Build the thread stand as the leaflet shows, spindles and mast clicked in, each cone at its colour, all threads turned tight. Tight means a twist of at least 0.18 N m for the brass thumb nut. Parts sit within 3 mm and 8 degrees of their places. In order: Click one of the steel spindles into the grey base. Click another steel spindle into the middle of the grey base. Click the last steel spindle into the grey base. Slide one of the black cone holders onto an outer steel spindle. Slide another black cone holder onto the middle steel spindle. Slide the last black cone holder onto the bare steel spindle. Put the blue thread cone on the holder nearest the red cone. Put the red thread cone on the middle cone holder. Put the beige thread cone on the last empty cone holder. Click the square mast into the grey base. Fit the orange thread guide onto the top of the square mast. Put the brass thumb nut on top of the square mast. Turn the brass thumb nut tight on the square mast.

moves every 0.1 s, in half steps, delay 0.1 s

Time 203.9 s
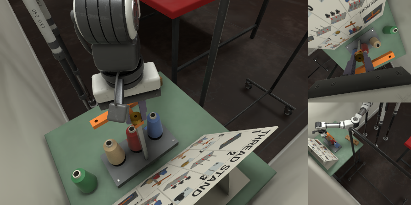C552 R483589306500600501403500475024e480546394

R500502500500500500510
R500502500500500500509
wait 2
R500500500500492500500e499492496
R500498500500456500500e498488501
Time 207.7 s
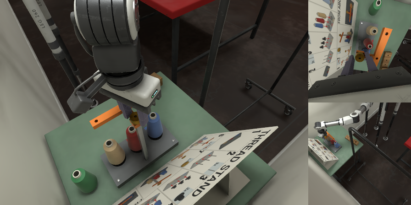C552 R482589306500600502414499551033e476533395

hold
hold
R500500500500508500500
R500500500500546500500e501500502
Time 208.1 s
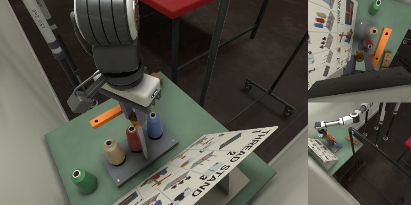C552 R482589306500600502415499552024e476533395

R500500500500586500500
R500500500500608500500
R500500500500612500500e504512501
R500500500501614502500
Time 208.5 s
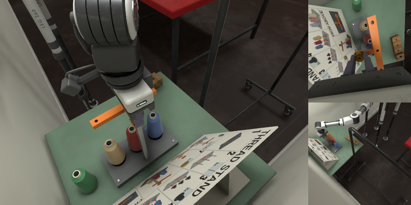C552 R482589306500600501467499594023e477535395

R500500500501614502500e503512497
R500500500501614502500
R500500500500614500500e504510499
R500500500500614500500
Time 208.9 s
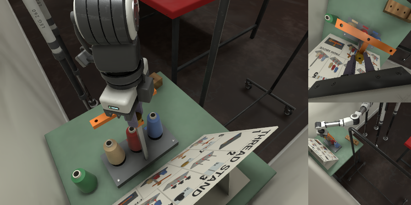C552 R482589306500600501546499589023e478537395

R500500500501614502500e502508499
R500500500501614502500
R500500500501614502500e501510496
R500500500500614500500
